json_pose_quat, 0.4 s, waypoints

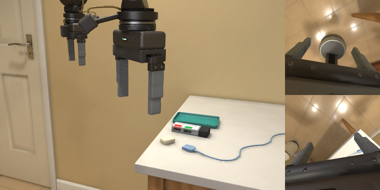R 511 -373 238, 0 0 -100, 0 100 0, 110. L 545 129 242, 0 0 -100, 0 -100 0, 110. Camera 282 -799 377, 47 84 -27, 87 -49 1
{"right": {"position": [0.511, -0.373, 0.238], "rotation": [0.000, 0.000, -1.000, 0.000], "gripper": 0.110}, "left": {"position": [0.545, 0.129, 0.242], "rotation": [0.000, 1.000, 0.000, 0.000], "gripper": 0.110}}

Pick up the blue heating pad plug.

{"right": {"position": [0.513, -0.379, 0.238], "rotation": [-0.009, 0.022, -1.000, -0.002]}}
